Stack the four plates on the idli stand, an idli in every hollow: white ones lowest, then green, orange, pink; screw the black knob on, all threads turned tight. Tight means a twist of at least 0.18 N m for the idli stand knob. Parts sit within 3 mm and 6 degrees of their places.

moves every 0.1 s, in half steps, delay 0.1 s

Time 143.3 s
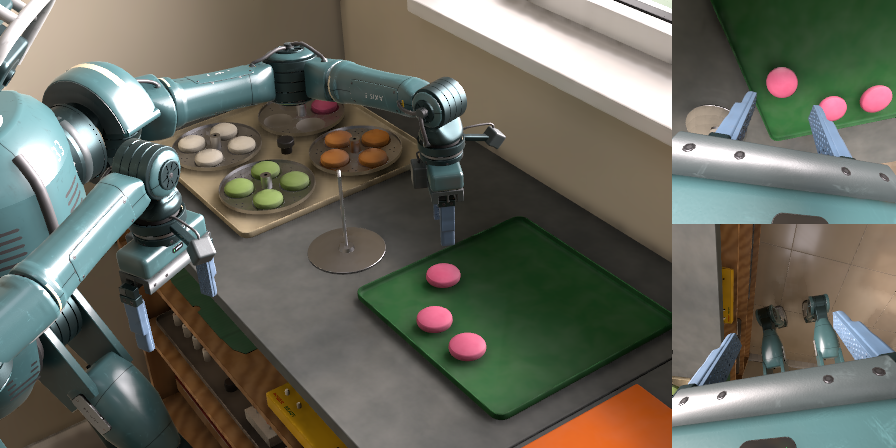C534 R430711518500600500445500417110e389671457 L518742600500600500505500400063e462694651

L497558503
L498542501501500498500
L500522500
L500506500
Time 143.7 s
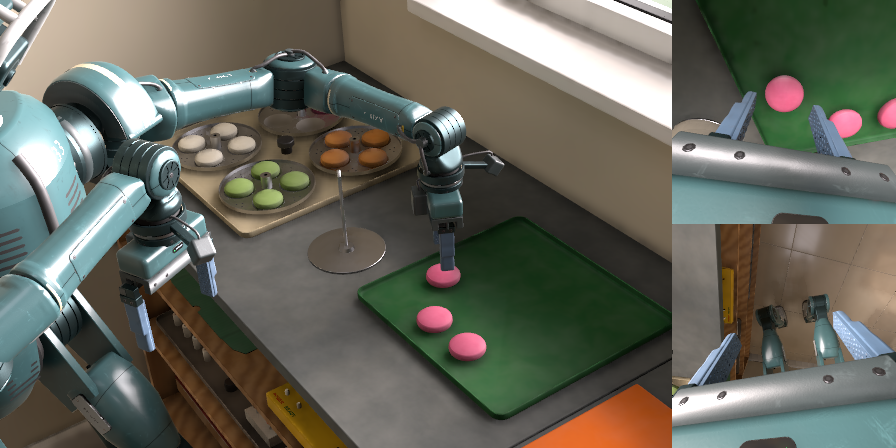C534 R430711518500600500445500417110e389671457 L517755600500600500505500400063e461697651

hold
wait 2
L501516498
L499528498
L499522498
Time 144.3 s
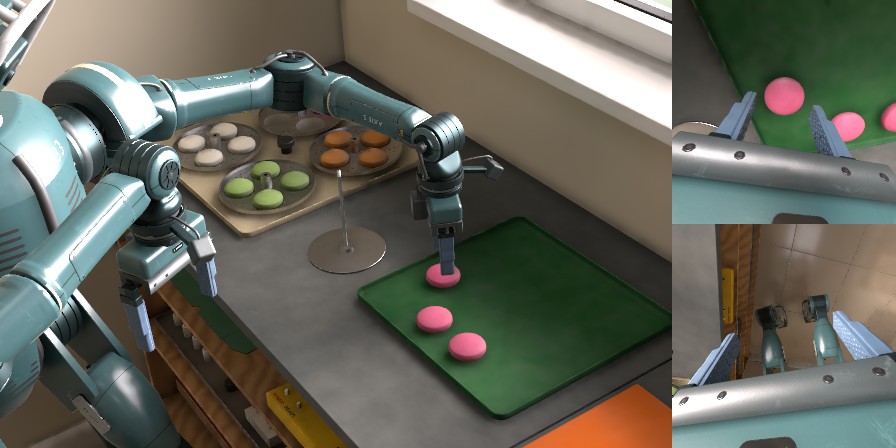C534 R430711518500600500445500417110e389671457 L517757600500600500505500400063e461698651

hold
L500500500
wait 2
L500506500
L500510500
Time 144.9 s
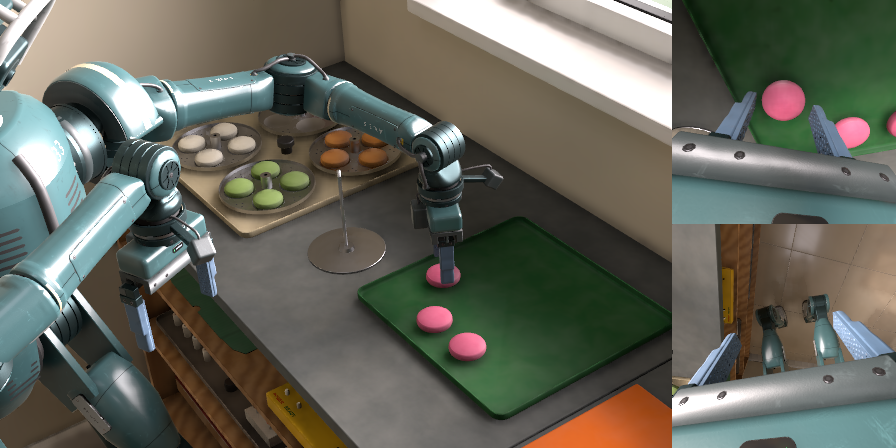C534 R430711518499600500445499417110e389671457 L517759600500600500505500400063e461699651

L500512500
L500512500
L500512500
hold
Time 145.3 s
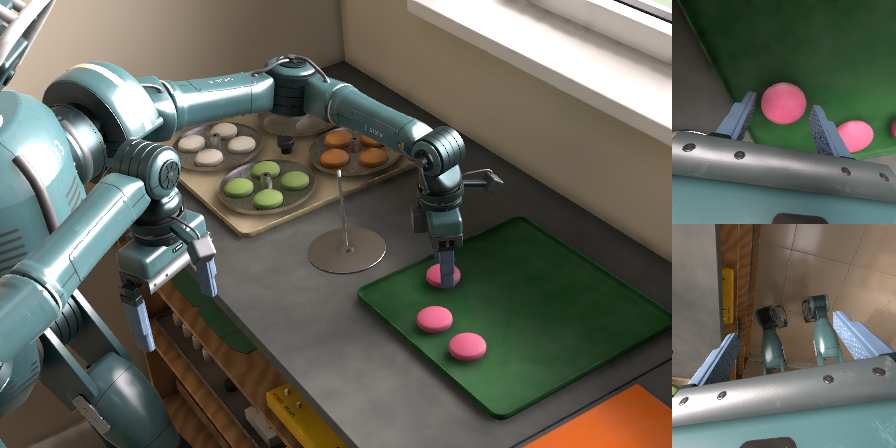C534 R430711518500600500445499417110e389671457 L517762600500600500505500400063e461699651

hold
L500500500
hold
L500500500500500500487
hold
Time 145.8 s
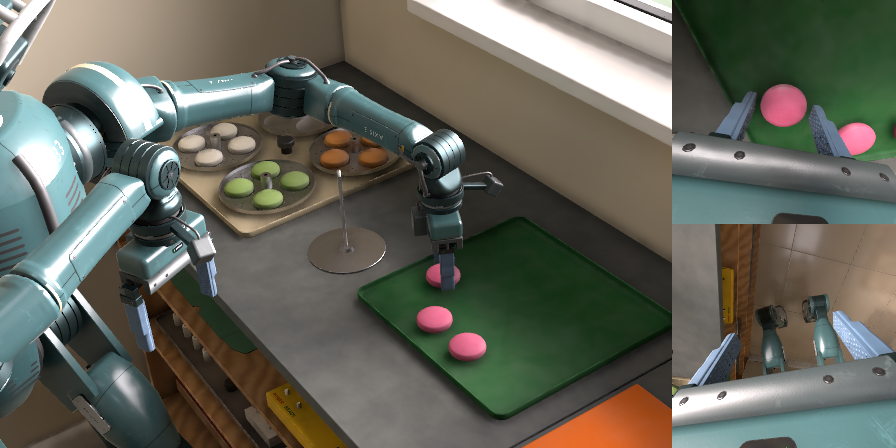C534 R430711518499600500445499417110e389671457 L517762600500600500505500400063e461700651

hold
hold
L500498500
L499482502
L498460506
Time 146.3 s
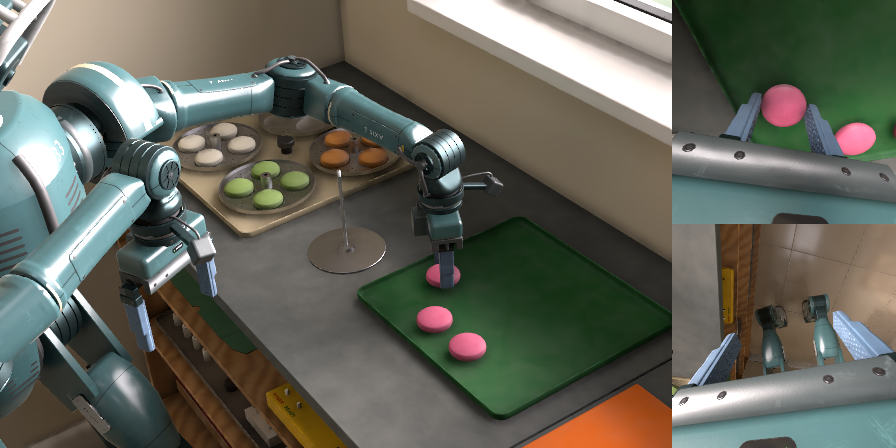C534 R430711518499600500445499417110e389671457 L517762600500600500505500400052e461700651

L490452522500494500500
L482456545500484500500
L470472571500474500500
L463490591500470500500
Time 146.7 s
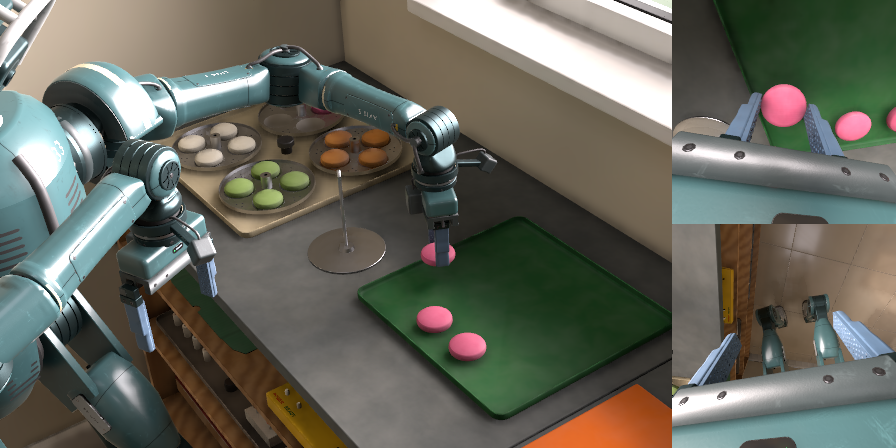C534 R430711518499600500445500417110e389671457 L514752607501600500513500401051e456694659

L460498599500468500500
L457498602500466500500
L458498600500466500500
L458498600500466500500
